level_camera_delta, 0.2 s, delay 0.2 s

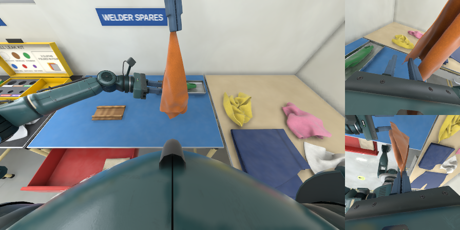R 6 78 326, 13 94 -30, 91 1 42, 2. L -43 318 401, 93 31 21, 22 0 -97, 30. Base. Head 0 52. Camera 1336, 0 78 62, 100 0 0

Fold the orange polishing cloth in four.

R500500500500500500498 B500500500
